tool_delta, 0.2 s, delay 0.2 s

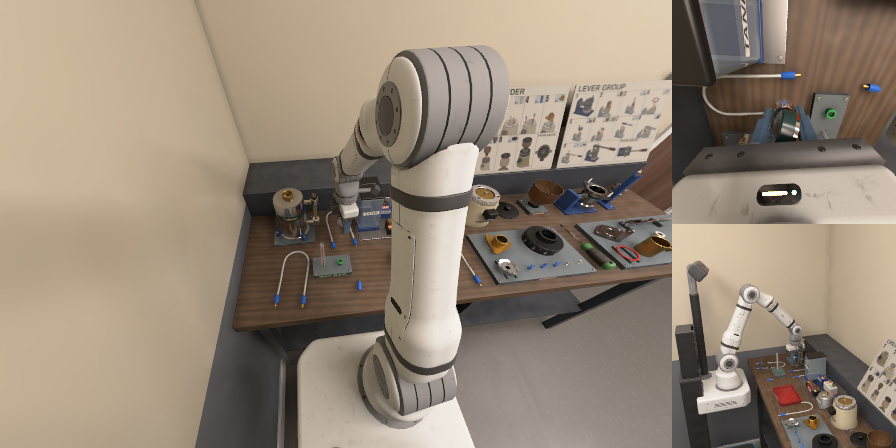R 28 563 495, 0 100 -1, 26 -1 -97, 31. Camera 657, 0 75 67, 100 0 0

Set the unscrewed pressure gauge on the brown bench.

R502502556500500518469
